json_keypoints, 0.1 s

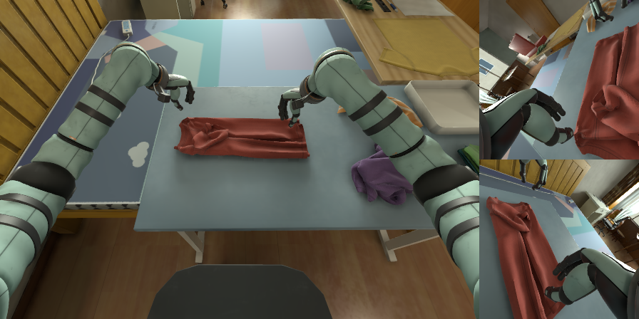R 555 -135 902, -18 0 -98, 90 42 -16, 22, tips 13 22 104, 18 57 105, 4 57 105. L 621 165 902, 0 1 -100, -82 57 0, 22, tips 13 -22 104, 18 -56 105, 3 -57 105. Base. Head 0 50. Camera 135 0 1353, 54 0 -84, 0 -100 0
{"right": {"points": [576.6, -134.9, 1020.0, 536.7, -143.6, 905.3, 574.2, -126.1, 898.6], "thumb": [13.1, 22.1, 104.4], "index": [17.8, 56.6, 105.2], "middle": [3.5, 56.6, 105.1]}, "left": {"points": [620.9, 164.3, 1021.7, 604.0, 177.1, 901.7, 638.8, 152.7, 901.7], "thumb": [12.5, -21.5, 104.2], "index": [17.8, -56.3, 105.0], "middle": [3.1, -56.8, 105.5]}, "base": [0.0, 0.0, 0.000], "head": [0.001, 0.874]}

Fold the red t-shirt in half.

{"right": {"points": [576.8, -135.1, 1021.7, 536.9, -143.6, 906.9, 574.3, -126.2, 900.2], "thumb": [13.0, 22.2, 104.4], "index": [17.8, 56.9, 105.3], "middle": [3.6, 56.5, 105.1]}, "left": {"points": [621.3, 164.5, 1023.5, 604.5, 177.2, 903.5, 639.1, 152.9, 903.6], "thumb": [12.5, -21.6, 104.2], "middle": [3.2, -56.6, 105.1]}, "head": [0.003, 0.871]}
